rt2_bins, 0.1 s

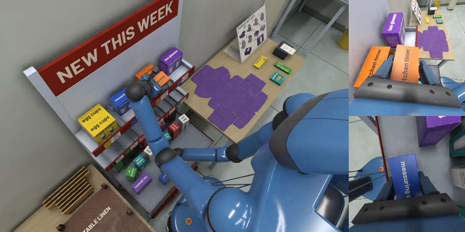R 387 87 752, -1 34 -94, 100 3 0, 60. L 630 -87 1317, 15 -79 -60, -97 0 -25, 67. Base. Camera 191 387 2160, 28 -40 -87, -74 -67 7

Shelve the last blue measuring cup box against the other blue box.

0 128 128 131 128 128 128 101 128 128 128 128 128 128 53 128 128 128
